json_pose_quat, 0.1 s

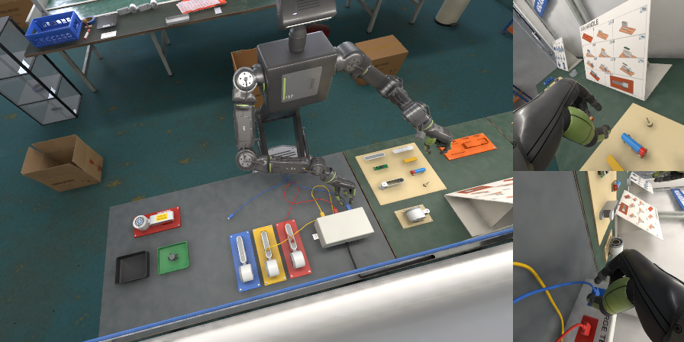R 529 92 51, 73 0 -69, 1 100 2, 11, tips 16 29 124, 15 64 126, 6 45 64, -10 41 57, -22 41 52. L 452 494 160, 28 17 -95, -47 -83 -29, 16, tips 15 -25 124, 15 -69 125, 6 -43 74, -10 -40 66, -21 -39 60. Base. Camera 823 -314 1043, -49 6 -87, 24 97 -7
{"right": {"position": [0.529, 0.092, 0.051], "rotation": [0.396, 0.010, 0.918, 0.005], "gripper": 0.011, "thumb": [0.016, 0.029, 0.124], "index": [0.015, 0.064, 0.126], "middle": [0.006, 0.045, 0.064], "ring": [-0.010, 0.041, 0.057], "little": [-0.022, 0.041, 0.052]}, "left": {"position": [0.452, 0.494, 0.160], "rotation": [0.119, -0.950, 0.264, -0.113], "gripper": 0.016, "thumb": [0.015, -0.025, 0.124], "index": [0.015, -0.069, 0.125], "middle": [0.006, -0.043, 0.074], "ring": [-0.010, -0.040, 0.066], "little": [-0.021, -0.039, 0.060]}, "base": [0.000, 0.000, 0.000]}

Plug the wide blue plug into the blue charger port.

{"right": {"position": [0.527, 0.091, 0.050], "rotation": [0.392, 0.010, 0.920, 0.004], "gripper": 0.010, "thumb": [0.015, 0.030, 0.124], "index": [0.015, 0.065, 0.125], "middle": [0.006, 0.044, 0.068], "ring": [-0.010, 0.040, 0.062], "little": [-0.021, 0.038, 0.056]}, "left": {"position": [0.453, 0.494, 0.160], "thumb": [0.015, -0.024, 0.124], "index": [0.015, -0.068, 0.125], "little": [-0.022, -0.039, 0.059]}}
